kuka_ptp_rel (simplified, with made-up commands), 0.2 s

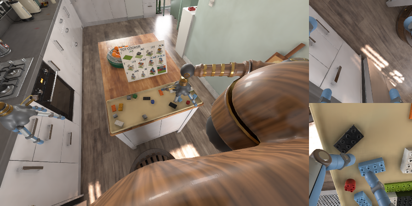R joints 84 87 -113 132 -108 75 -74, 450 -401 72, 0 0 -100, 56 -83 0, 34, tips 0 -27 179, 146 0 158, 0 26 178, -146 0 157. L joints 75 106 -112 110 98 -64 120, 579 503 163, 0 0 -100, 0 -100 0, 195, tips 0 110 179, 110 0 179, 0 -110 179, -110 0 179. Torso joints 437. Camera 98 -28 767, 48 -22 -85, -42 -91 0

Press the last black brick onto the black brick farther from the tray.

R: PTP_REL {A1 -1.59, A2 -1.05, A3 -0.59, A4 2.83, A5 -2.20, A6 1.39, A7 5.89}
R: GRIP(36.3)
L: PTP_REL {A1 0.06, A2 0.12, A3 0.12, A4 0.08, A5 0.11, A6 -0.06, A7 -0.01}
SET_torso({t1 -1.3})
